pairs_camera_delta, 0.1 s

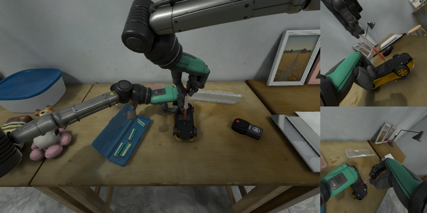R 76 -44 405, 12 71 69, 87 -40 27, 1, tips 15 39 124, 24 57 126, 6 54 125, -10 43 56, -22 41 52. L 83 18 526, 61 55 57, -79 49 37, 0, tips 21 -44 80, 17 -50 125, 6 -44 74, -10 -40 66, -22 -39 60. Base. Head 5 25. Camera 416, -2 -74 -67

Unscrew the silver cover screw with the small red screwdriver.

R: position x=+3 y=+16 z=-13 rotation rx=+8.0 ry=+0.3 rz=+1.6 grip=-1 thumb thumb_x=+2 thumb_y=+9 thumb_z=-3 index index_x=-2 index_y=-9 index_z=-3 middle middle_x=+0 middle_y=-1 middle_z=-1 ring ring_x=+0 ring_y=+0 ring_z=+0 little little_x=+0 little_y=+0 little_z=+0 | L: position x=+0 y=+1 z=+2 rotation rx=+0.0 ry=-0.1 rz=+0.1 thumb thumb_x=+0 thumb_y=+1 thumb_z=+0 index index_x=-1 index_y=-3 index_z=+0 middle middle_x=+0 middle_y=+0 middle_z=+0 ring ring_x=+0 ring_y=+0 ring_z=+0 little little_x=+0 little_y=+0 little_z=+1 | base forward=+0 left=+0 turn_left=+0.0 | head pan=-0.2 tilt=+0.0
